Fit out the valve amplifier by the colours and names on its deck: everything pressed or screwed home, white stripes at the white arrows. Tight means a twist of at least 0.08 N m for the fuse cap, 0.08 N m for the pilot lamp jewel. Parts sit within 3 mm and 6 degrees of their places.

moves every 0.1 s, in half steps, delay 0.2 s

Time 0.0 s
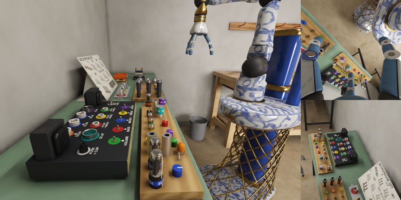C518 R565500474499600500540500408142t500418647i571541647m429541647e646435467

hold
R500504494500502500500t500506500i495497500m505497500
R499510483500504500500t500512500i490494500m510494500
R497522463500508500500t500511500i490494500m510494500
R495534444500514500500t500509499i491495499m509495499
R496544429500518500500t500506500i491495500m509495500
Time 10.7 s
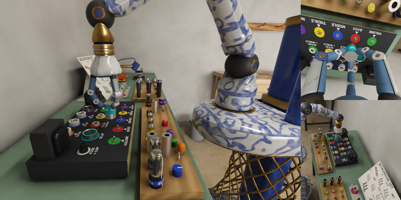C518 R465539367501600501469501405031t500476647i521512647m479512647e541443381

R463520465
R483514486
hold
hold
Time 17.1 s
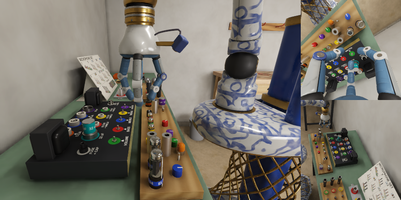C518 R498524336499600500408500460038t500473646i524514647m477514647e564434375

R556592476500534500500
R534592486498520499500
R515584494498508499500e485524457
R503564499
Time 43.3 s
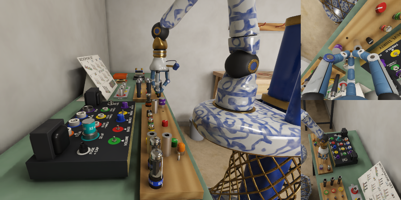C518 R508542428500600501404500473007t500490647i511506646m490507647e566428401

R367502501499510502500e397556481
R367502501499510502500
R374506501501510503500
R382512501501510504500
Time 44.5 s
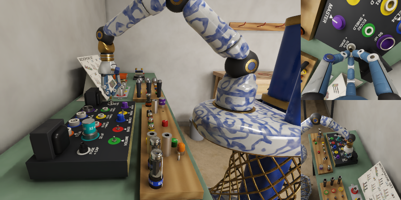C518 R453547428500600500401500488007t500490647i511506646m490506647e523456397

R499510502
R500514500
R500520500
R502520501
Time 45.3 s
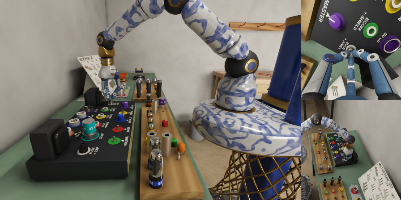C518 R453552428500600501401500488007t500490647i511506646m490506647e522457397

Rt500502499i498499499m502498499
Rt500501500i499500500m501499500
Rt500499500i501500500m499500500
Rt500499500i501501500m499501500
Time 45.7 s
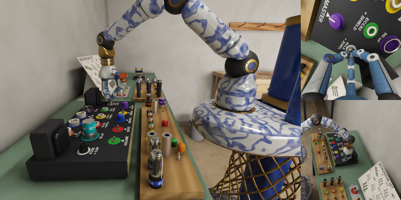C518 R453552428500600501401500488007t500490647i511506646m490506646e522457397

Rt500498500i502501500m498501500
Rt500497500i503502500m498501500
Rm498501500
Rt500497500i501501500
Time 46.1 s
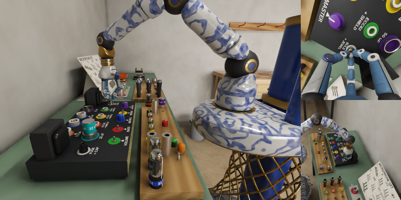C518 R453552428500600501401500488010t500488647i512506646m489507647e522457397

hold
Ri499500500
R500498500
R500492500
R500484500
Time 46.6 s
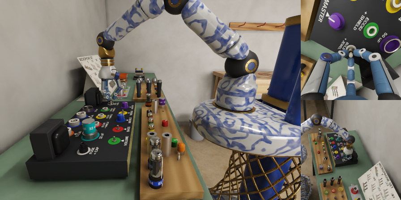C518 R453552428500600501401500488015t500484647i514508646m487508647e522457397

R500480500
R500482500
R500488500
hold
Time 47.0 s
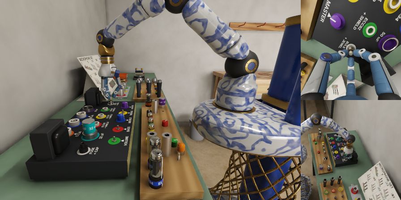C518 R453549428500600501401500487015t500484647i513508646m487508647e523456397

hold
hold
Rt500506499i496498500m505497499
hold
Rt500506500i496498500m504497500
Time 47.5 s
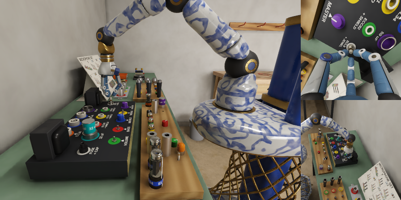C518 R453548428500600501401500487015t500485647i513508646m487508647e523456397

Rt500504500i496497500m504497500
Rt500504500i496497500
Rt500505500i496497500m504497500
Rt500501499i498499499m502499499
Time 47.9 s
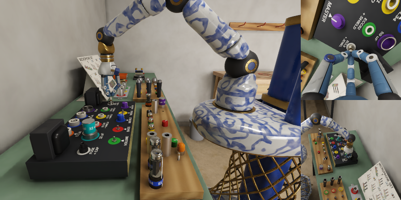C518 R453548428500600501401500488001t500492647i508505647m492504647e523456397

Rt500504498i494497497m506497497
Rt500505498i494496497m506496497
Rt500505498
R500504500t500505498
R500512500
R500516500
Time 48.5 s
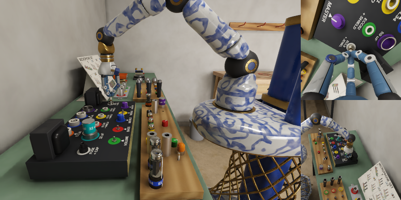C518 R453548428500600501401500488000t500493647i507504647m493504647e523456397

R500516500
R500520500t500507497i492495495m508495495
R500526500
R500528500
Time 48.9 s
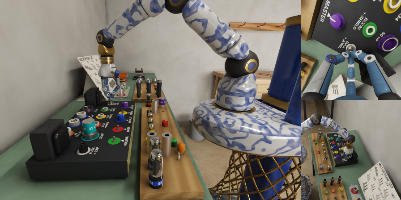C518 R453550428500600501401500488000t500493647i507504647m494504647e522457397

Rt500506497
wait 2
R500528500
R500530500
hold
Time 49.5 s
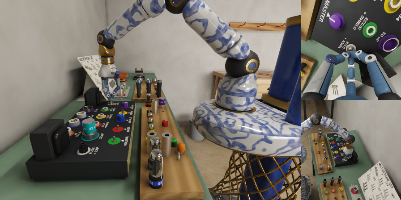C518 R453551428499600501401499488000t500494646i507504646m494504646e522457397

hold
R500518500t500503499i496497498m504497498
R500504500t500500501i499500500m501500500e498504493
R498492499t500499500i501500500m499500500
R500484500t500499500i501501500m499501500
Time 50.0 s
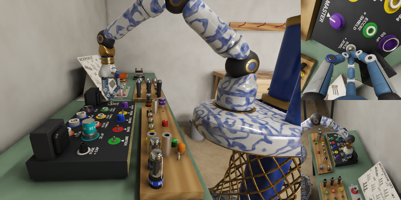C518 R453551428499600500401500488000t500494647i507504646m494505647e522457397

R500484500t500498499i502501499m498501499
Rt500493500i506503500m494503500
Rt500493500i505502500
hold
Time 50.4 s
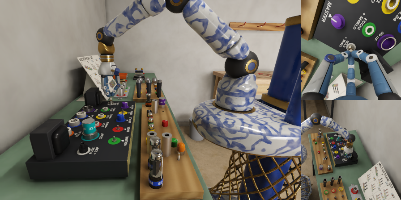C518 R453548428500600500401500488003t500491647i509505646m492506646e523456397

R504498501
R518482504t500494500i505503500m495503500
R539466509t500488500i510506500m490505500
R575464514t500485500i513508500m487507500
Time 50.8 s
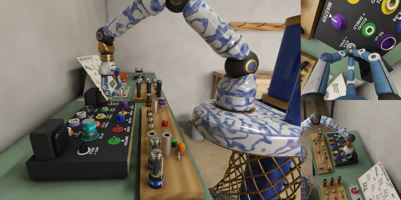C518 R454547428500600501401500487015t500485647i513507647m487508647e523456397

R605472520t500490500i510506500
R622484525
R630494526499500497500m498501500
R632500526
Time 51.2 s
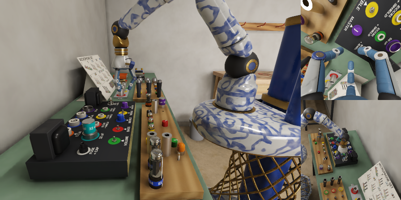C518 R475540433499600501401499488044t500470647i526515646m474515647e540441397

R630504526
R627524525e567470514
R617544523
R585548517
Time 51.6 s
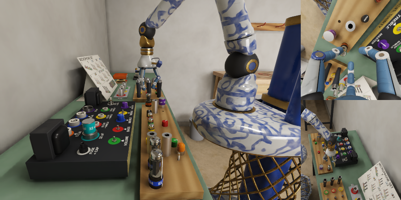C518 R503542439499600500401499488045t500470647i527515646m473515647e558431401

R553542511
R525526506
hold
R502500501
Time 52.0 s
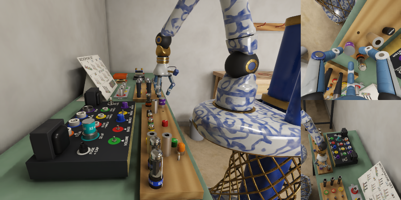C518 R516551441500600500401500488045t500470647i527515646m473515647e560430403

hold
R500500500
R497506501
R499514502
R499520502
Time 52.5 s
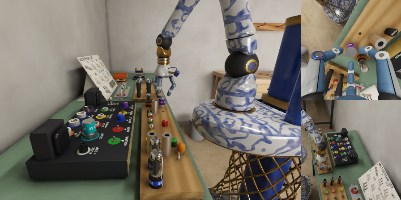C518 R516552442500600501401500488045t500470647i527515646m473515647e559431403

R500522500
R500520500
R500516500
R500508500
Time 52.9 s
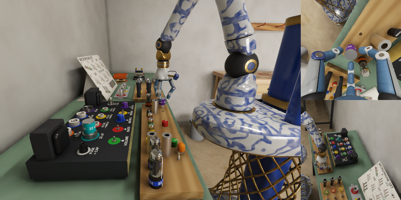C518 R516556442500600501401501488045t500470647i527515646m473515647e556432404

hold
hold
Rt500506500i496498500m505497500
hold
Rt500506500i496498500m505497500
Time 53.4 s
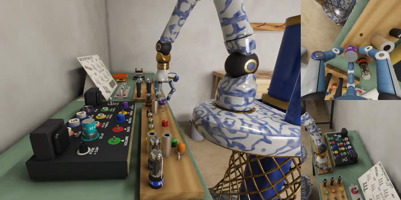C518 R516557442500600501401500488045t500470647i527515646m474515647e554433404

Rt500506500i496497500m505497500
Rt500506500i496497500m505497500
Rt500500499i496497500m501499499
Rt500503499i497499499m504497498
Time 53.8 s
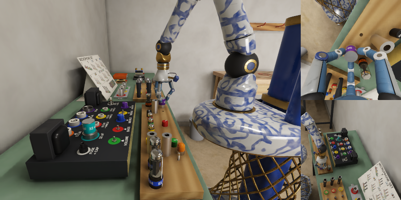C518 R516557442500600501401500488033t500477647i522513647m479512647e554433404

Rt500504498i497498498m505496497
Rm505497498
hold
hold
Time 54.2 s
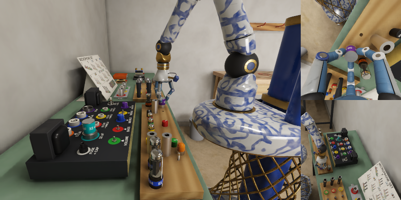C518 R516557442500600501401500488031t500477647i521512647m479512647e554433404

R496484499
R489464496
R468438488500494500500
R444418478498490499500
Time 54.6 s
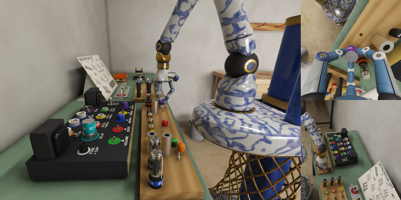C518 R516556442500600501401500488031t500478647i521512646m480512647e555432404

R416410466498488499500
R395410459500486500500
R388430455500484500500
R385450454500482500500
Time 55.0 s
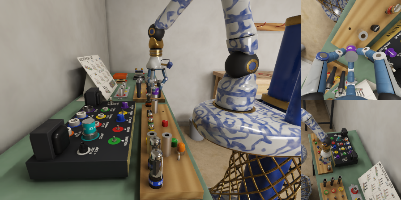C518 R504539437500600500402500482031t500478647i521512646m480512647e561430401

R385476454499482502500e427536472
R385492454499482502500
R385500452499482502500
R385502454499484502500
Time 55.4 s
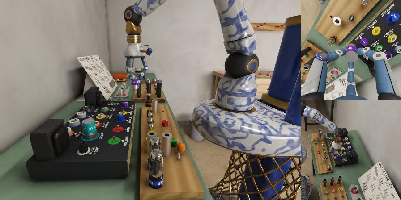C518 R480528427501600500405501469031t500478647i521512646m480512647e549435396

R385502454499484502500
R387504454499482502500
R394508459499484502500
R404518464499486502500
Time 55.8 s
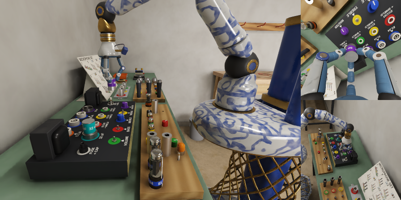C518 R455528416501600501409501458031t500478647i521512646m480512647e531448393

R431544473499490502500
R459564483497494503500
R482558492
R494544500499498502500
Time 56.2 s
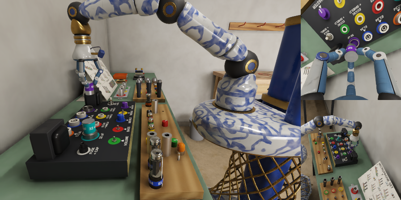C518 R435534408501600501415501448031t500478647i521512646m480512647e514469395

R499522502
R500506500
R500500500
hold
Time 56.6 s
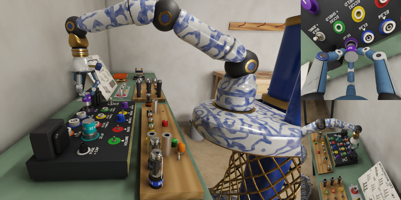C518 R433542407500600500415500447031t500478647i521512646m480512647e513470395

hold
hold
R502504501
R504510501
R503512499501500498500
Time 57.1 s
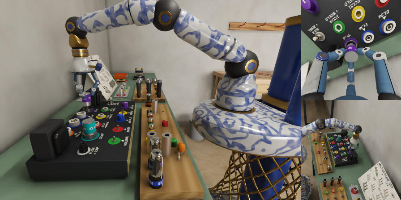C518 R433542407500600500415500447031t500478647i521512646m480512647e513470395

R503512499
R500512500
R500510500
R500506500
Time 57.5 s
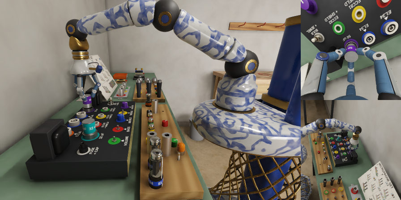C518 R434545407501600500415501447031t500478647i521512646m480512647e513471395

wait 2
Rt500511496i487493495m513491494
Rt500521490i475486486m525484485
Rt500531482i464480474m536478473
R499502502t500531481i464480472m537478471
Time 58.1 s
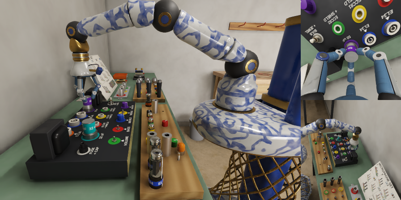C518 R434546407501600500415501447029t500479647i521512646m480512647e513471395

Rt500525486i470483480m531482479
R500502500t500523488i472484482m529483481
R500504500t500526486i469482479m533481477
Rt500528483i466481475m536479473
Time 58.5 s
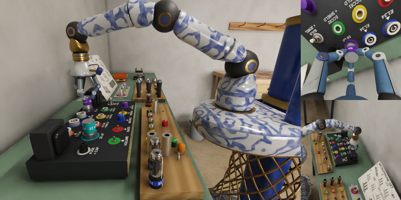C518 R434546407501600500415501447028t500480646i520512645m480511646e513472395

Rt500530482i465480473m537479471
R500504500
R500510500
R500518500
R500524500
R500526500
R500532500
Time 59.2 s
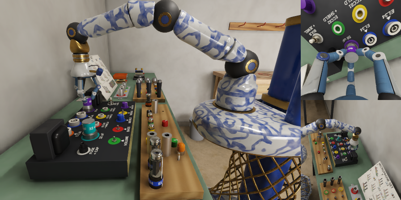C518 R434548407501600500415501447027t500480646i519512645m480511646e513472395

R500536500
R498534499i466479475
hold
hold
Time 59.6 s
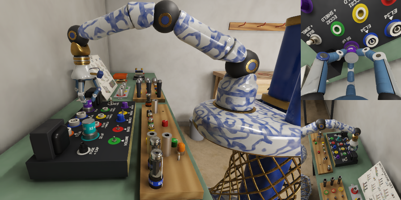C518 R434549407500600500415500447027t500480645i519512644m481511646e513472394

R497514501t500516492i481489490m521488489
R497502501t500501500i499500500m501500500
R497502501t500499500i500501500m499500500
R499502502t500499500i500501500m499501500
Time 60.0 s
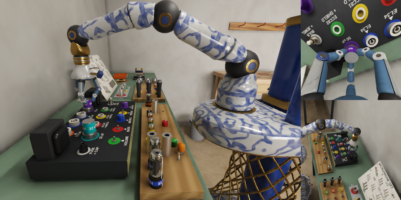C518 R434549407501600500415501447028t500479646i520512645m480511646e513472394

Rt500499499i500501500m499501500
Ri501500500m499501500
R500500500t500499500
Ri500500499
Ri499500499
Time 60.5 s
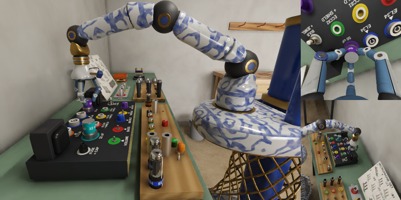C518 R434549407501600500415501447034t500476646i523514645m478513646e513472395

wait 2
R500482500e502498494
R503466499
R516464490i499500500
R535472482498498499500t500498500i500500501
R564484466498494499500t500497500m499501500
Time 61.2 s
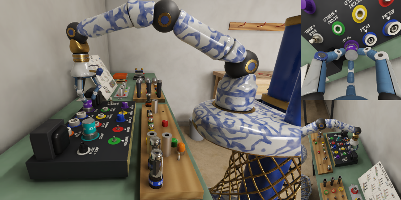C518 R434546407501600500415501447034t500476646i522514645m478513646e513471394

R590494451500492500500i501500501
R608496441502492501500t500498501i501500501
R615498439500492500500
R617500439501492498500
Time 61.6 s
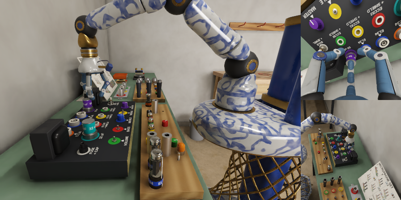C518 R447542400500600500417500444037t500474646i523514646m477513646e524456388

R615498439501492498500e585442479
R613500438501492498500
R615504437501492498500
R609524443501492498500
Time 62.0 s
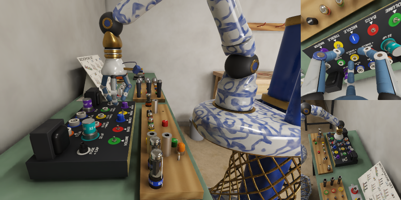C518 R471542387499600500421499439038t500472647i523514646m477513646e544440383

R600546446499492497500
R572550460499494497500
R546540475501496498500
R521522488
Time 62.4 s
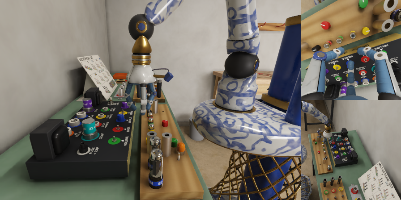C518 R495547374499600500424499434038t500473647i523514646m477513646e559433383

hold
hold
hold
R502508501t500502499i498499500m501499500
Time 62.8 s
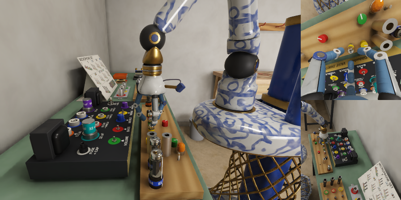C518 R502553371500600500426500433038t500473647i523514646m477513646e559433381

R502518501t500508497i492495497m508495497
R500526500t500502500i499499500m501499500
R500530500t500507498i491494497m508495497
R500526500t500497502i503501502m497502502
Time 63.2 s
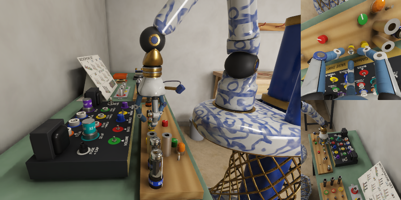C518 R502555371500600500426500433029t500477645i519512645m481511645e557434380

R500518500t500497501
R500510500i505503502
hold
hold
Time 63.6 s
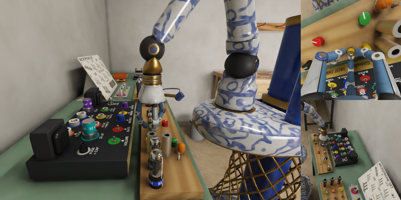C518 R502560371500600500426500433030t500476646i520511646m480511646e555436378

hold
Rt500505500i495497500m504497500
hold
Rt500505500i495497500m505497500
Rt500505500i495497500m505498500
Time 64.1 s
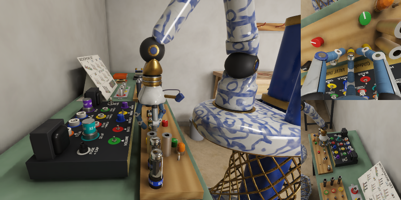C518 R502561371500600500426500433030t500477647i520511647m480511647e554436378

Rt500505500i495497500m505498500
Rt500505500i495497500m505497500
Rt500501500i498499499m502499499
Rt500502498i495498497m504497497
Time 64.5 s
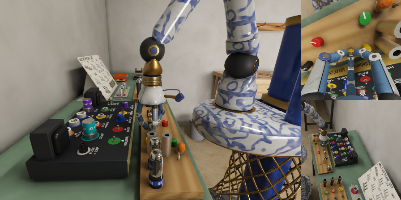C518 R502561371500600500426500433018t500483647i514508648m485509647e554436378

hold
Ri496498498m504498498
Rt500503499
hold
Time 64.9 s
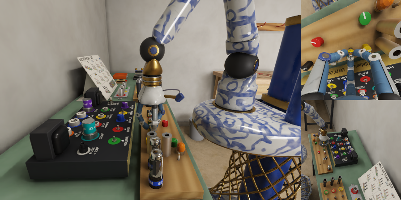C518 R502561371500600500426500433017t500483646i514508647m485508646e554436378

hold
R500486500
R497468501
R490442505
